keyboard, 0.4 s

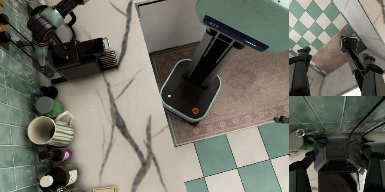R -465 911 399, -42 90 -10, -25 -1 97, 94, tips 0 -55 146, 12 56 147, -12 56 147. L 483 702 57, 0 100 0, -86 0 51, 126, tips 0 75 145, 12 -74 147, -12 -74 147. Camera 1996, -1 97 24, 100 1 0

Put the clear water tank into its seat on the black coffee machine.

R> d2 f29 x15
